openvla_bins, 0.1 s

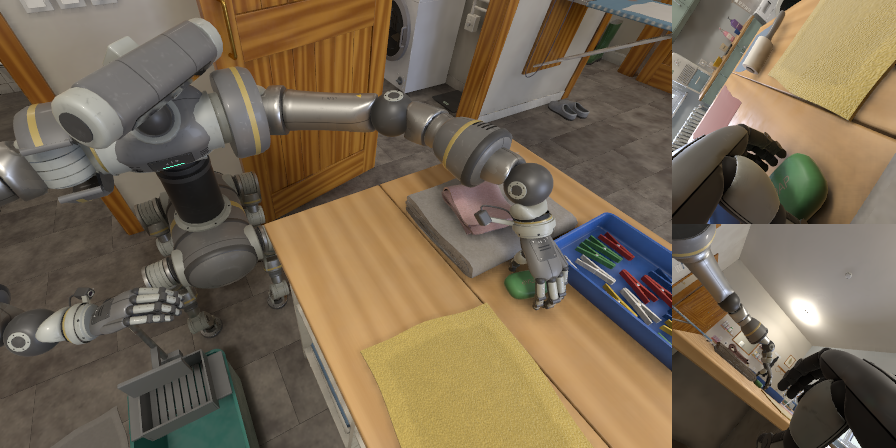R -294 152 587, 78 27 56, 59 -63 -50, 45, tips 12 11 104, 18 68 105, 3 68 105, -11 69 102, -23 70 92. L 364 118 628, 15 63 76, -24 -72 65, 71, tips 12 3 105, 18 -81 105, 3 -81 105, -11 -81 103, -24 -82 89. Camera 563, 0 -67 -74

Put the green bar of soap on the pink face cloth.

128 128 128 128 128 128 142 128 128 128 128 128 128 128 128 128 128 128 128 128 128 128 128 128 128 128 128 128 201 128 125 128 128 130 128 128 130 128 128 131 128 128 130 128
